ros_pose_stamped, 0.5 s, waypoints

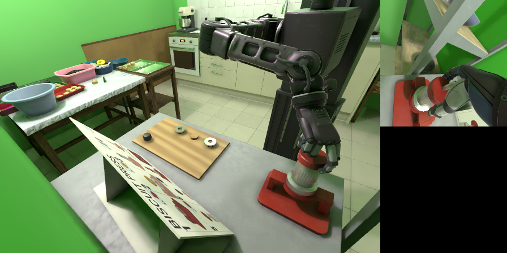R 401 203 1015, 0 -1 -100, 50 86 -1, 68, tips 13 -1 105, 20 79 106, 5 79 105, -8 34 54, -18 33 49. Base. Camera 789 268 1327, -47 -66 -58, -78 62 -7
pose: {position: {x: 0.4006, y: 0.2027, z: 1.0151}, orientation: {x: 0.260, y: 0.966, z: -0.006, w: 0.001}}
gripper: {position: 0.0676}
thumb: {thumb_x: 0.0131, thumb_y: -0.0010, thumb_z: 0.1046}
index: {index_x: 0.0199, index_y: 0.0791, index_z: 0.1055}
middle: {middle_x: 0.0055, middle_y: 0.0794, middle_z: 0.1051}
ring: {ring_x: -0.0079, ring_y: 0.0339, ring_z: 0.0541}
little: {little_x: -0.0178, little_y: 0.0325, little_z: 0.0494}
base: {forward: 0.0000, left: 0.0000, turn_left: 0.000}

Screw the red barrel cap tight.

pose: {position: {x: 0.4019, y: 0.2043, z: 1.0171}, orientation: {x: -0.212, y: 0.977, z: -0.004, w: 0.000}}
gripper: {position: 0.0683}
thumb: {thumb_x: 0.0135, thumb_y: -0.0012, thumb_z: 0.1046}
index: {index_x: 0.0199, index_y: 0.0790, index_z: 0.1056}
middle: {middle_x: 0.0055, middle_y: 0.0793, middle_z: 0.1051}
ring: {ring_x: -0.0079, ring_y: 0.0338, ring_z: 0.0558}
little: {little_x: -0.0178, little_y: 0.0328, little_z: 0.0502}
base: {forward: 0.0003, left: 0.0004, turn_left: -0.001}
